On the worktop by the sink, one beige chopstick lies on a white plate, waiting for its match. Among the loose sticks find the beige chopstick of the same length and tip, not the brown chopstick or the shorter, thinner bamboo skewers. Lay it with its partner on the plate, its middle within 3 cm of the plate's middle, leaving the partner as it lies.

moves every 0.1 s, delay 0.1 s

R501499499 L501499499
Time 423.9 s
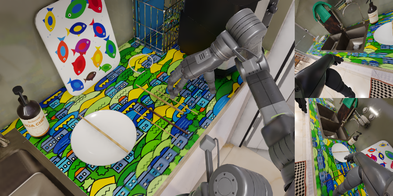C549 R533636375500600500401500490096t515488623i521606624m504606625r487607622l472604602e590647416 L509645289500600500599500511096t515512623i521394624m504394625r487393622l472396602e540606213

Rm500498500
Ri498500500m500481499r500489501l500498501
Ri496500500m500456485r500458494l502476507
Ri495500500m502445462r502437467l506446496
Rm502459456r503450448l507439468
Ri498500500m502483469r502477457l505462455
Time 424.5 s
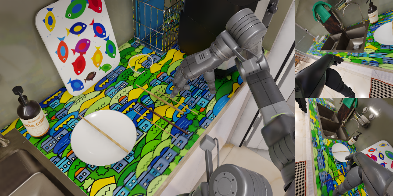C549 R533636375500600500401500490073t515488623i516605624m505548591r489543590l477549597e590647416 L509645289500600500599500510096t515512623i521394624m504394625r487393622l472396602e540606213

Rl501489465
Rm500499494l500500486
Ri500499500m500500496r500501495l500501494
R499501502500498500500t500506501i500494501m500500497
R497506508500495500500t500511501i500489501
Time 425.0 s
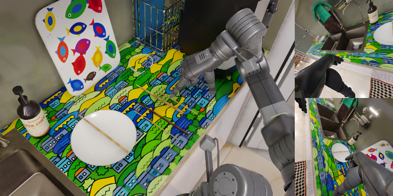C549 R533637375500600500401500489069t515489623i516603624m506544575r490540567l478539561e590647416 L509645289500600500599500510096t515512623i521394624m504394625r487393622l472396602e540606213

R494512517500491500500t500512501i500486498e516510502
R491519525501489500500t500511499i500486492e518515502
R487524531501488500500t500511493i500486484e517518500 Le499501502
R485528535500487500500t500512485i500489485
R484530537500487500500t501510484i501490491
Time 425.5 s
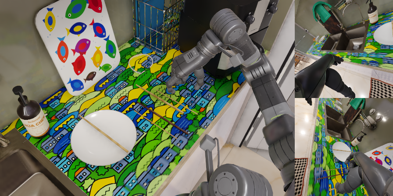C549 R527647389501600500405501469036t516510618i516578610m506544575r490540566l478539560e599654416 L509645289500600500599500510096t515512623i521394624m504394625r487393622l472396602e540607213

R485533538501487500500t501509489i502490498
R485534536501487500500t501512495i501489500
R485535535501487500500t501511498i501489500
R487537531501487500500t501511500i500495500e497507499
R488541528501487500500t501507500i501496500e495507499
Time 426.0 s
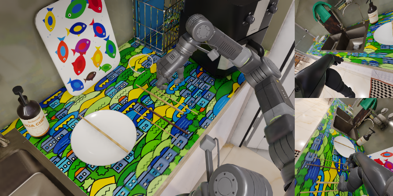C549 R519667409502600501415502447013t517526607i518564608m506544574r490540566l478539560e602657416 L509645289500600500599500510096t515512623i521394624m504394625r487393622l472396602e540607213

R490540523501487500500
R494536516501487500500t500498499i501496498l501500499
R497533509501487500500t500505496i502489494m500500497r500500497l501500498
R498526505501487500500t500502500i499500500m501500500r500500499l501500500
R499519503500488500500t500502500i499501501m500500501
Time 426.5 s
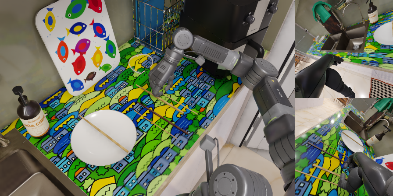C549 R515686417502600502430503429002t518532605i519556605m506544573r490540565l479539559e599658416 L509645289500600500599500510096t515512623i521394624m504394625r487393622l472396602e540607213

R500513502500491500500t500500502i499506503r500500501l500500501
R501507500500494500500r500500501
hold
hold
hold
hold
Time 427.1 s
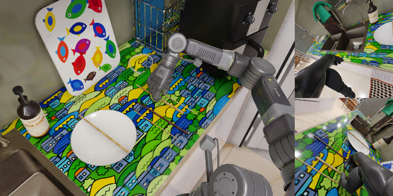C549 R515690418502600502437503422005t518533607i518562608m506544575r490540566l479539560e598657416 L509645289500600500599500510096t515512623i521394624m504394625r487393622l472396602e540607212

hold
R501497499
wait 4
R500501499
R500504498
R500505499
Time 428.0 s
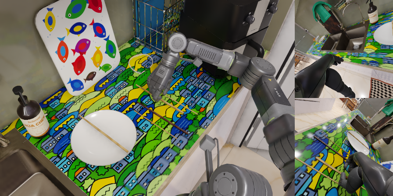C549 R515690417502600502437503423005t518533607i518562608m506544575r490540566l479539560e598657416 L509645289500600500599500510096t515512623i521394624m504394625r487393622l472396602e540607213

R500504499
R500504499501500501500
R499504499
R500505499
R500504499
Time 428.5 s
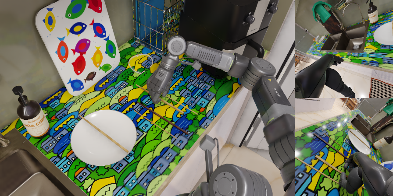C549 R514693417502600503437503423005t518533607i518562608m506544575r490540566l479539560e598658416 L509645289500600500599500510096t515512623i521394624m504394625r487393622l472396602e540607213

R500504499
R500504499
R501504499
R501504499
R501504499
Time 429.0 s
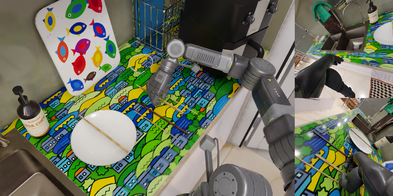C549 R514696417501600503437503422005t518533607i518562608m506544575r490540566l479539560e598658416 L509645289500600500599500510096t515512623i521394624m504394625r487393622l472396602e540607213

R501504499
R501498499
hold
Ri499500501
hold
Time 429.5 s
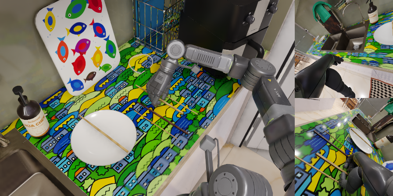C549 R514697417501600503437503422005t518532607i518562607m506544575r490540566l479539560e598658416 L509645289500600500599500510096t515512623i521394624m504394625r487393622l472396602e540607213

hold
hold
R501499500t500503500i500497500
Rt500505500i501495500
hold
Ri501495500
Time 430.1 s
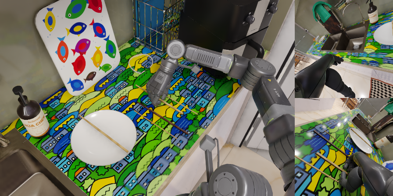C549 R514697417501600503437503423000t518536607i519558608m506544575r490540566l479539560e598658416 L509645289500600500599500510096t515512623i521394624m504394625r487393622l472396602e540607213

Ri500495500
Rt500501500i500495500
Rt500499499i500499499m500500499
R501500499t500502498i500498498m500500497r500500497l500500498
Rl501500497
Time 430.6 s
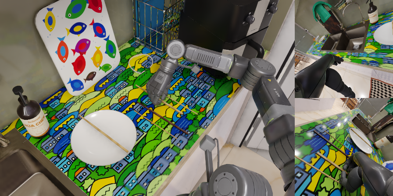C549 R514697417501600503437503423000t518536606i519555607m506544573r490540566l479539559e598658416 L509645289500600500599500510096t515512623i521394624m504394625r487393622l472396602e540607213

Rt501504498i501496499m500500497r500500497
Rm500500497r500500497l501501497
Rm500500497r500500497
Rt500504498m500500497r500500497l500500498
R501498499m500500497r500500497l500500498
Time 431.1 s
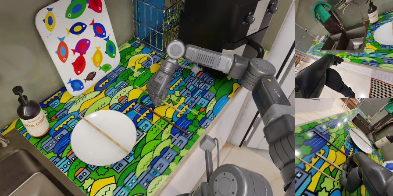C549 R514697417501600503437503423000t518536606i519554608m506544568r490540561l479540555e598658416 L509645289500600500599500510096t515512623i521394624m504394625r487393622l472396602e540607213

R501495499
R501490499m500500497r500501498l500501498
R501485499501500499500
R500480498503500498500
R496472495504500497500i500497498m500501499r500502499
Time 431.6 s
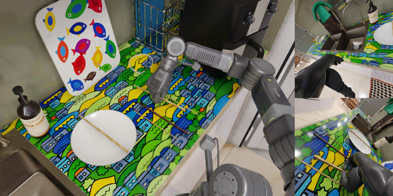C549 R514692417503600504437505423000t517537606i519554608m506544565r490541558l478541552e597657416 L509645289500600500599500510096t515512623i521394624m504394625r487393622l472396602e540607213

R490466489505500496500
R479469479505501496500
R469476469505500496500
R465487464505500495500
R463494463505500496500
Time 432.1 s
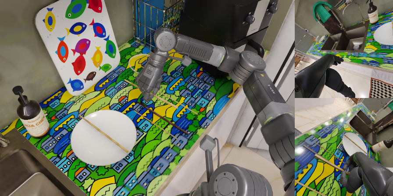C549 R502679406511599513438517424000t517537606i519554608m506545564r490542557l478541552e583647415 L509645289500600500599500510096t515512623i521394624m504394625r487393622l472396602e540607213

R463498462505500496500
R462499462505500496500
R463499462505500497500
R463499462505500497500
R463501462505500497500
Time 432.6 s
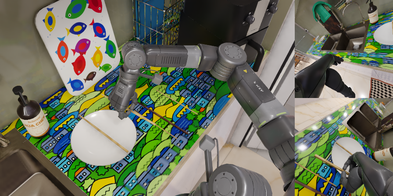C549 R482679387518596522439529426000t517537606i519554608m506545564r490542557l478541552e561635406 L509645289500600500599500510096t515512623i521394624m504394625r487393622l472396602e540607213

R464503463505500496500
R468506467505500496500e461485467
R473509472505500497500
R480510479505500497500
R485511484505500497500
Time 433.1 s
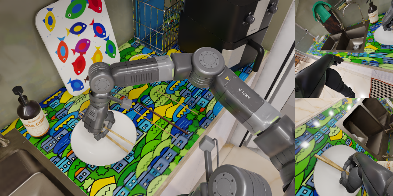C549 R466683371526592531442540429000t517537606i519554608m506545564r490542557l478541552e541628390 L509645289500600500599500510096t515512623i521394624m504394625r487393622l472396602e540607213

R491509489504500497500
R495506493503500498500
R498502496
hold
hold
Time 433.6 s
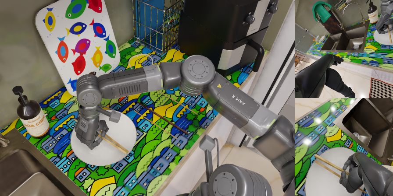C549 R463686368529589535443545431000t517537606i519554608m506545564r490542557l478541552e536629384 L509645289500600500599500510096t515512623i521394624m504394625r487393622l472396602e540607213

hold
R501501499
R501504499501501500500t502503499l500501500
R501507499501502500500
R501507499500502500500
R502506499500502500500t500504499i501496498
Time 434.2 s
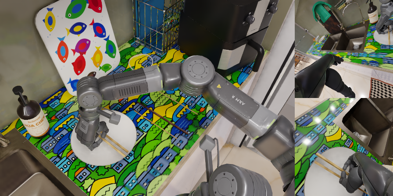C549 R462689368529589535442545432000t518536606i519554608m506545564r490543557l478541552e536630384 L509645289500600500599500510096t515512623i521394624m504394625r487393622l472396602e540607213

R502505499500503500500
R501503499
R501501499
R501500499
hold
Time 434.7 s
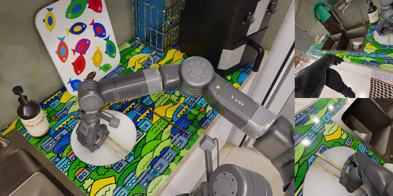C549 R463691368531589534440545434000t518537607i519554608m506545564r490543557l478542552e536630385 L509645289500600500599500510096t515512623i521394624m504394625r487393622l472396602e540607213

R501499499501501500500
hold
hold
Rt500503498i500497498
Rt500501499i500499499
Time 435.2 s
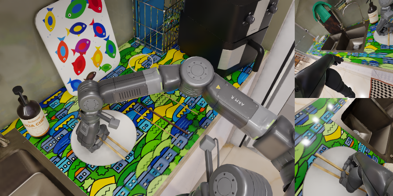C549 R463691368531589534440546435000t518537607i519554608m506545564r490543557l478542552e535630384 L509645289500600500599500510096t515512623i521394624m504394625r487393622l472396602e540607213

Rt500499500i500501500
Rt500499500i500502500
Rt500498500i500502500
Rt500497500i500503500
Rt500495500i499506500m500500502r500499501l500499501
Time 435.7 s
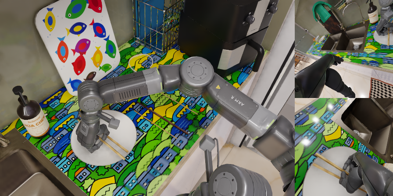C549 R462691368531589534440546435000t518535607i519556608m506545564r490543557l478542552e535630384 L509645289500600500599500510096t515512623i521394624m504394625r487393622l472396602e540607213

Rt500497500m500499505r500499502l500498504
Rt500499500m500500506r500497504l500499503
Rt500501500m500500506r500499506l500500503
R501497500m500500502l500500503
R501494500m500500502r500501503l501500502
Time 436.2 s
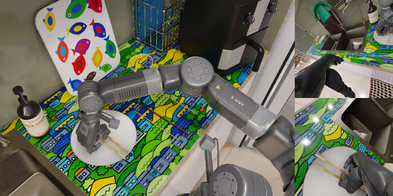C549 R463691368531589534440546435006t517532607i518562608m506544571r490540563l478540556e535630384 L509645289500600500599500510096t515512623i521394624m504394625r487393622l472396602e540607213

R502489499m500500502r500500502l501500502
R502482498m500500503
R503476497
R506470495r500500501l500499501
R509465493
